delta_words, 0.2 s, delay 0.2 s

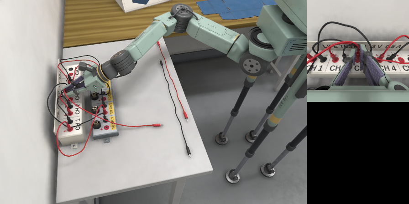R -323 677 573, -87 46 -18, -20 0 98, 10. Base. Camera 772, 0 79 61, 100 0 0

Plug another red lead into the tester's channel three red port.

R right 1 down 5 away 2 tipaway 0 close 4 B500500500
